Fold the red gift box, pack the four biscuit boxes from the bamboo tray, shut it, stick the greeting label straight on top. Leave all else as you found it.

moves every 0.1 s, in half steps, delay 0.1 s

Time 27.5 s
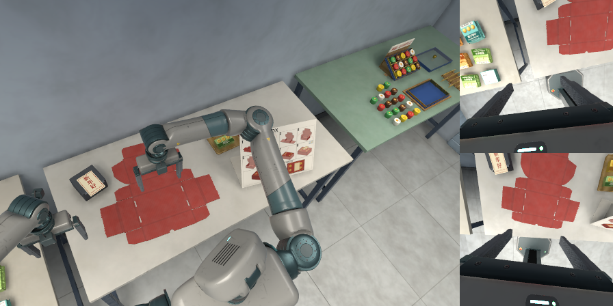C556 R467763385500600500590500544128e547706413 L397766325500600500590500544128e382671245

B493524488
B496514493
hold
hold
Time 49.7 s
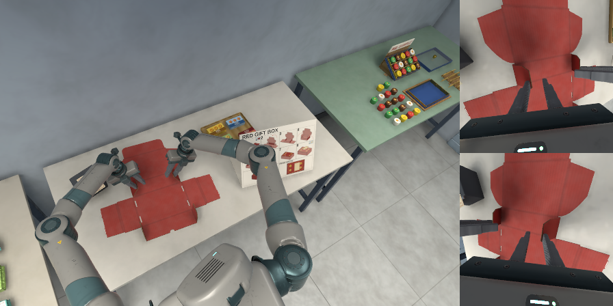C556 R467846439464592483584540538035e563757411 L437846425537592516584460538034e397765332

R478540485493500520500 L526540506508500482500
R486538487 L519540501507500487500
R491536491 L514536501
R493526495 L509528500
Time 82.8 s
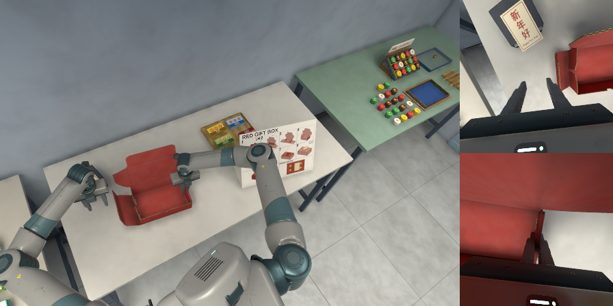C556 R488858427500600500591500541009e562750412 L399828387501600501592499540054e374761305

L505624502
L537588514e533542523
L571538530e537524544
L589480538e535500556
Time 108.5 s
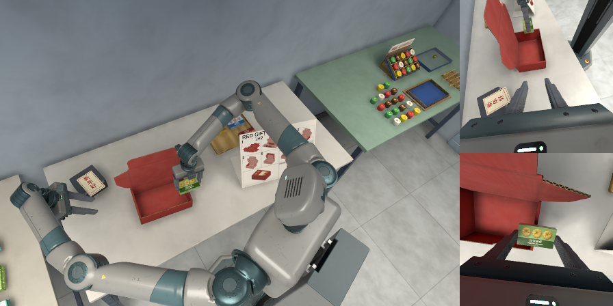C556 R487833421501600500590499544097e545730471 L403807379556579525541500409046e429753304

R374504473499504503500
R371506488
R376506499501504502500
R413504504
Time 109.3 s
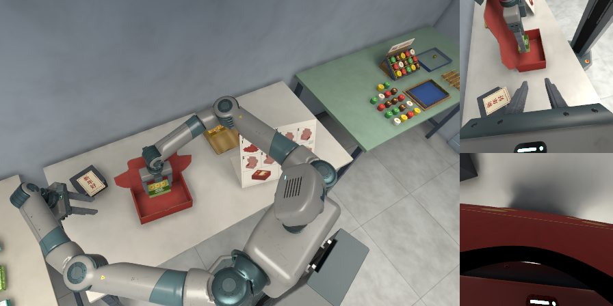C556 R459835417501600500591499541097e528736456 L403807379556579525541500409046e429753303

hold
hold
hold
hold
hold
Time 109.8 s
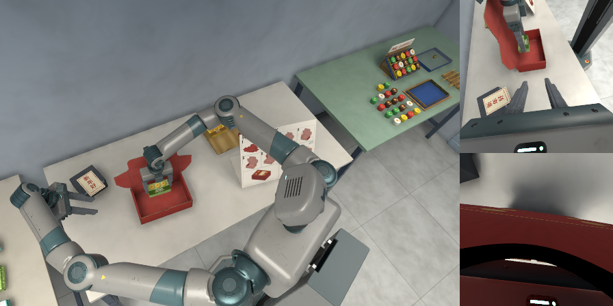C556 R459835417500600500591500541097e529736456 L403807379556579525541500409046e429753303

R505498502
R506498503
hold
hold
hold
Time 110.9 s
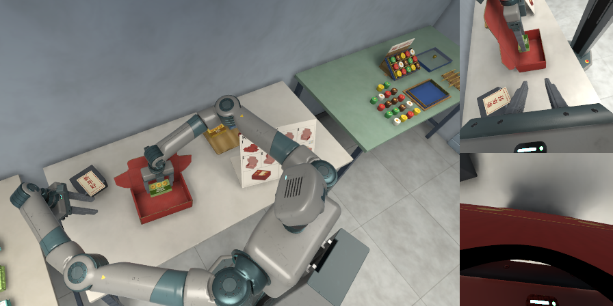C556 R460837418501600500591499542097e528738456 L403807379556579525541500409046e429753303

R503598501e490568478
R503580501e491558480
R504558500
R502530499
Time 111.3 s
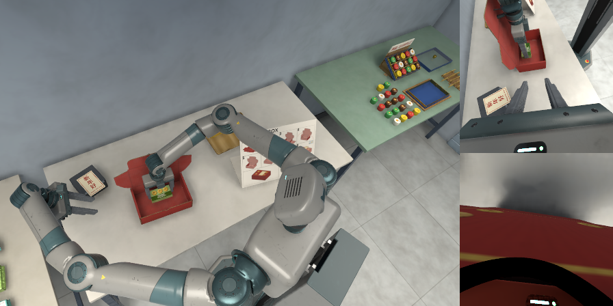C556 R460852418501600500591499542097e527746453 L403807379556579525541500409046e429753303

hold
hold
R503498501499500503500
hold
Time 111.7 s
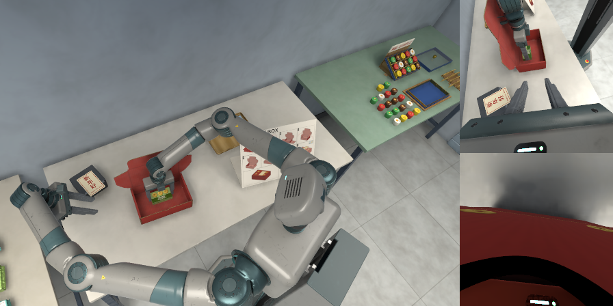C556 R460856418501600500591499542097e527749452 L403807379556579525541500409046e429753303

hold
R502498499500500500509
hold
R502490499
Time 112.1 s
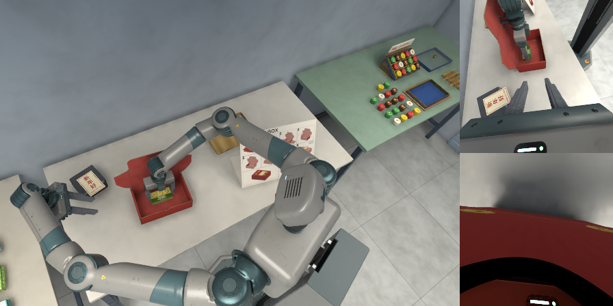C556 R460856418500600500591500542106e527749453 L403807379556579525541500409046e429753303

R504452500
R505406502
R516376500e512418527
R536376499500498500500
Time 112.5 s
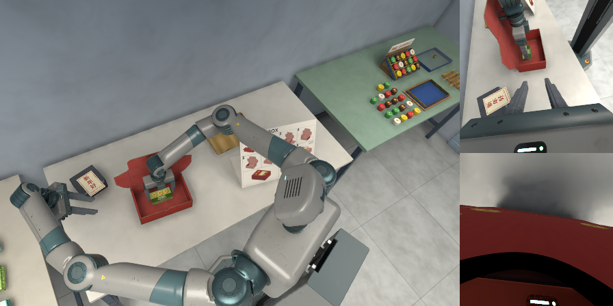C556 R460850418500600500591500542106e528745454 L403807379556579525541500409046e429753303

R572412495
R608452498499496498500
R634484507499496498500
R640496524499494498500e584484568
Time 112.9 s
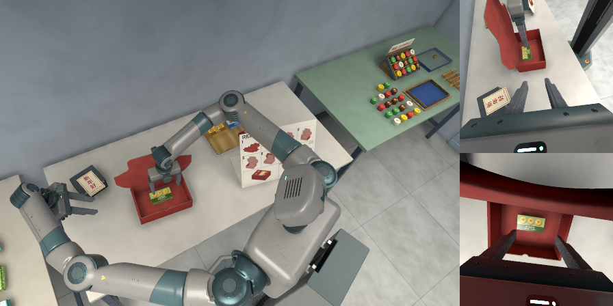C556 R472833418500600500590500544106e538731465 L403807378556579525541500409046e429753303

R639500539e592486564
R634500550499496498500e600488564
R632502559499496498500e608488562
R626500569499494498500
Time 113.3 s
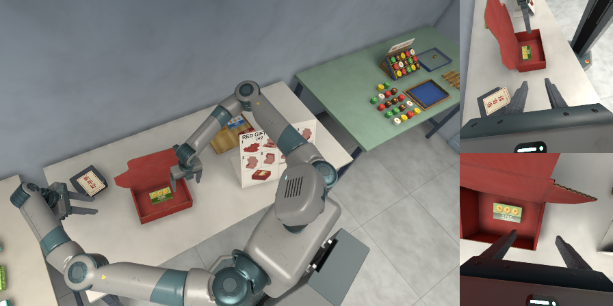C556 R495833424500600500589500546106e555728477 L403807379556579525541500409046e429753304

R612500585
R595500601499496498500
R566500619501496497500e608492535
R538500629501494497500e588490525
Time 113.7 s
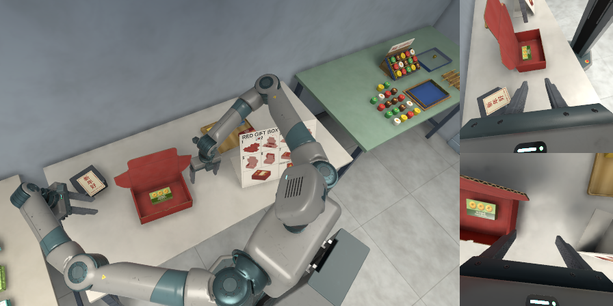C556 R511833437500600500588501548106e571727484 L403807379556579525541500409046e429753304

R510498636502494499500e562494514
R493498638e544498510
R484498638500496500500e528500505
R482496639500496500500
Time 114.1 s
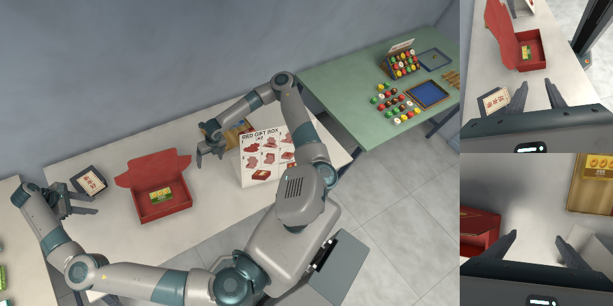C556 R515833459500600500586500551106e585726488 L403807379556579525541500409046e429753304

R484500638502494499500
R486496639
R502496638503496501500
R522500634503496501500e511516503
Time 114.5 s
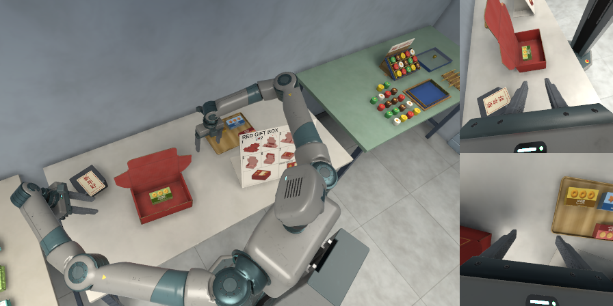C556 R511833483501600499584500554106e588727488 L403807379556579525541500409046e428753303

R539498631501494502500e522514504
R550498630503494501500e520512503
R556502629e515518503
R555510623503496501500
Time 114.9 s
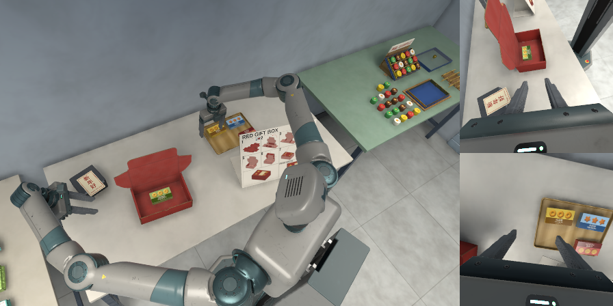C556 R516833506500600499583500556106e592729489 L403807379556579525541500409046e429753304

R542544595
R527576563
R512572527
R505542509
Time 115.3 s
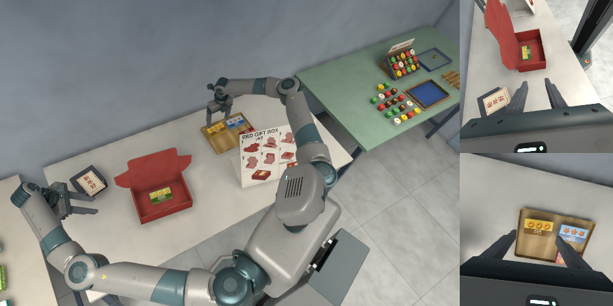C556 R524841525500600499582500558106e592738489 L403806379556579525541500409046e429753303

hold
hold
hold
hold
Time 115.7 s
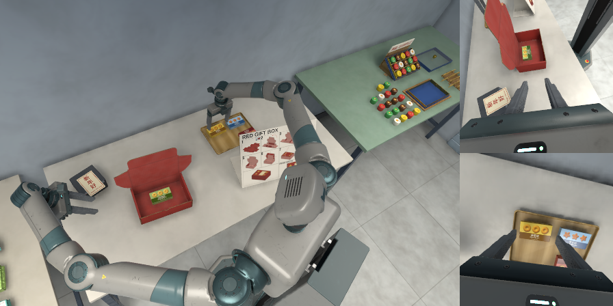C556 R524845526500600500582500558106e592739489 L403807379556579525541500409046e429753303

hold
R498498496
hold
hold
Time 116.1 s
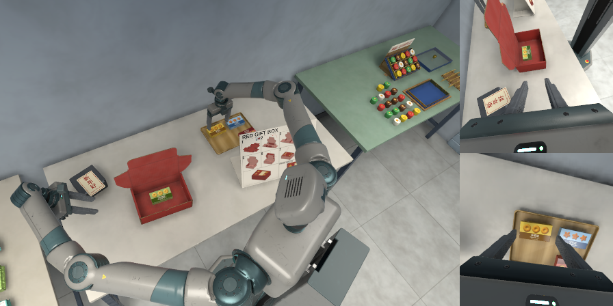C556 R524845526500600500582500558106e592739489 L403807379556579525541500409046e429753304

hold
hold
R501518497500498500505
R501540497
R503560496e466536491
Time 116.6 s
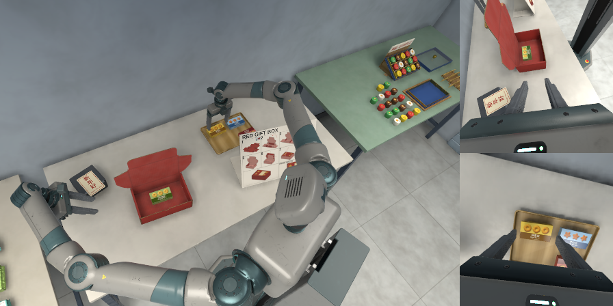C556 R524846525500600500581500558111e591741488 L403806379556579525541500409046e429753303

R501560497e467538490
R501542497
hold
hold
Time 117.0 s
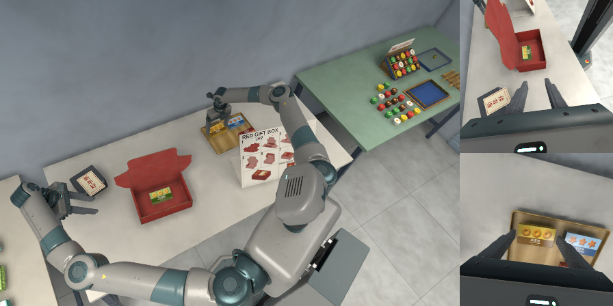C556 R524855525500600500581500558111e588744487 L403807379556579525541500409046e429753304

hold
hold
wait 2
R501498497500500500497
R501498497500500500496
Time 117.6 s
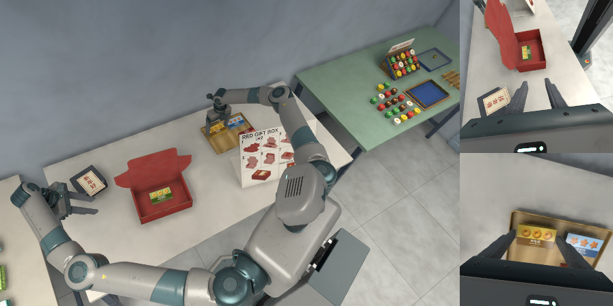C556 R524856525500600500581500558111e588745487 L403807379556579525541500409046e429753304

hold
R501498497500500500497
hold
R502496499500500500497
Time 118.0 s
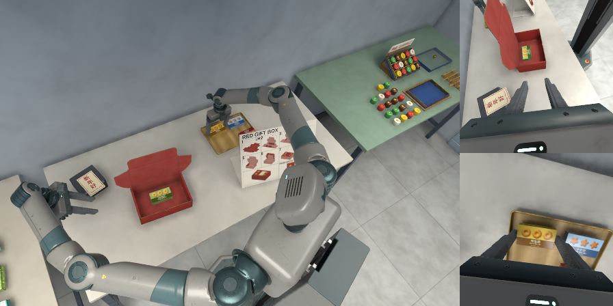C556 R524856525500600500581500558104e587745487 L403807379556579525541500409046e429753304

R502496499
R502496499500500500497
hold
hold
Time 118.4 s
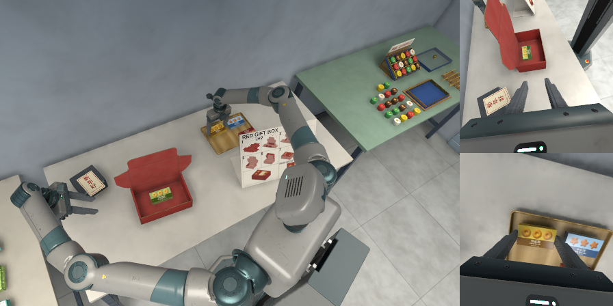C556 R524856525500600500581500558098e587745487 L403807379556579525541500409046e429753304

R501474497
R501428497500502500500
R498390488500504500497
R489374467500504500496e527426508
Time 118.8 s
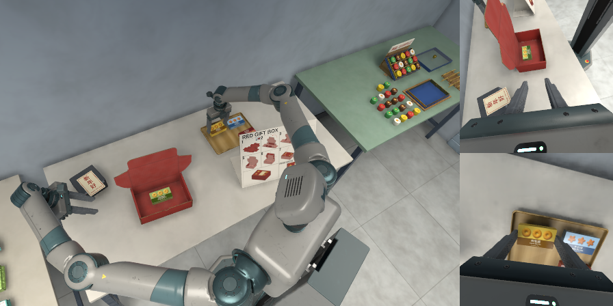C556 R523850525500600500581500558096e589743488 L403807379556579525541500409046e429753304

R477396437500506500500e512432505
R467432413
R472470427
hold
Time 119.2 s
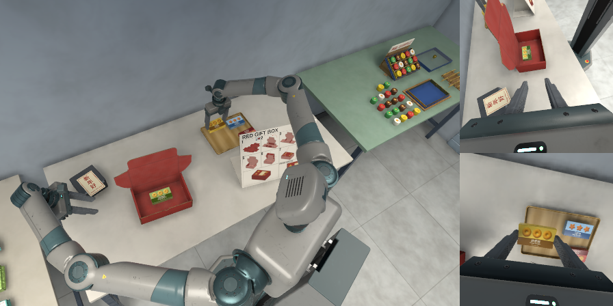C556 R519834513500600500583500556095e593730489 L403806379556579525541500409046e429753304

hold
hold
R504498498500500500500
hold
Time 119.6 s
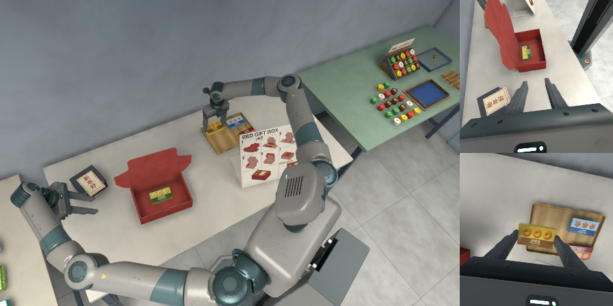C556 R518834512500600500583500555095e593730489 L403807379556579525541500409046e429753304

hold
hold
hold
hold
hold
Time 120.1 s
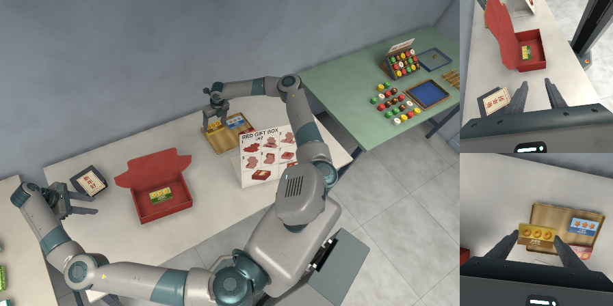C556 R518834512500600500583500555095e593730489 L403807379556579525541500409046e429753304

hold
R498496492
R484496458500502500500
R468496420
R461494385500504500500e468490495
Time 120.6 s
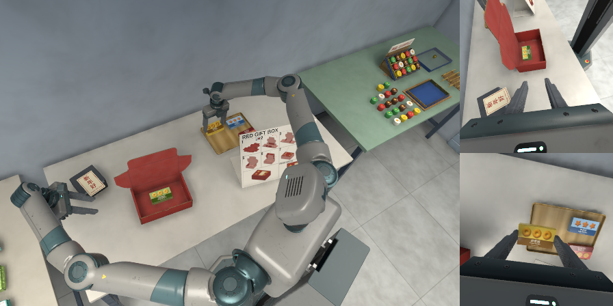C556 R518834511500600500583500555095e592730489 L403807379556579525541500409046e429753304

R464494374e465484494
R479496368500504500500
R492498368500504500500
R507498369498506501500
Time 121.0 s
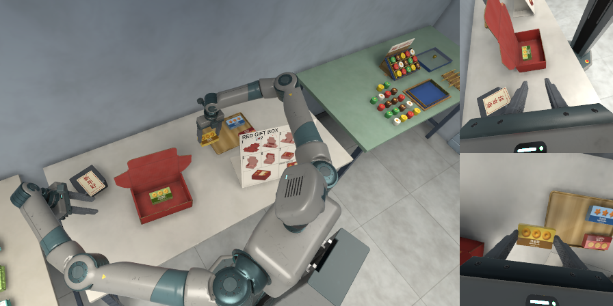C556 R512833491500600501584499554095e588727488 L403807379556579525541500409046e429753304

R516498369
R520498369498504501500e482496496 L504498498
R521496366e472496495
R516498366500504500500e462498493
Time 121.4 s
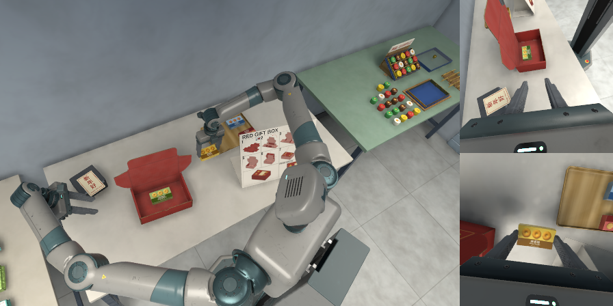C556 R514833466500600501586500551095e585725488 L403807379556579525541500409046e429753304

R508496368497504499500e449502489
R491500371497506499500e430508483
R472498376e409508474
R445498386500504500500
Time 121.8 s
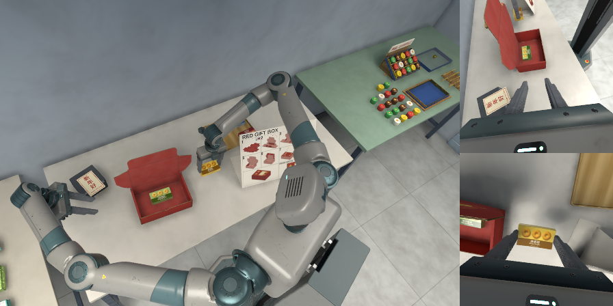C556 R515833447500600501587500549095e579726486 L403807379556579525541500409046e429753304

R423498400500504500500
R407500412500504500500
R398500421498504501500e388516444
R394502425498504501500e389516437
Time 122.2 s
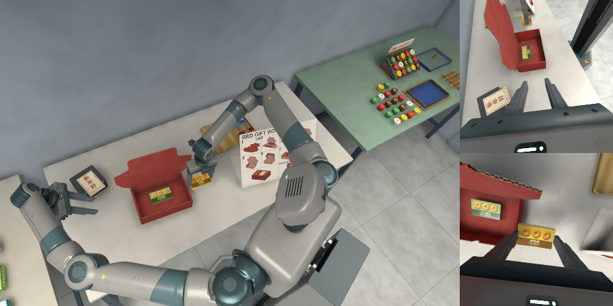C556 R503833429500600501588499547095e560728479 L403807379556579525541500409046e429753304

R393502428498504501500e391514434
R391502429499504503500
R391502429499504503500
R391502429501504502500
